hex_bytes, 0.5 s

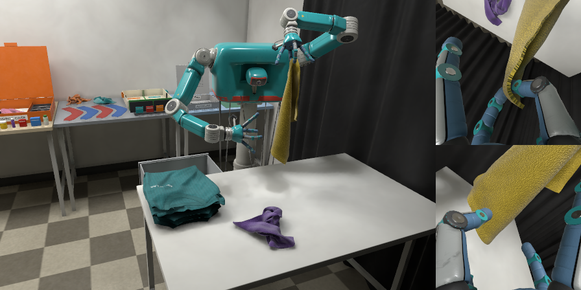R 201 524 1398, 99 3 14, 14 0 -99, 58, tips 0 -36 123, 96 0 109, 0 36 123, -93 0 111. L 338 197 1431, 9 82 -57, -2 57 82, 0, tips 0 7 119, 76 0 122, 0 -7 120, -83 0 119. Base. Camera 1615, 1 39 92, 100 -3 0

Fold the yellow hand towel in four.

8008008008008008008A6800800800800800800800800800800800800800800800800800800FFF800800800800800800800800800800800800800800800
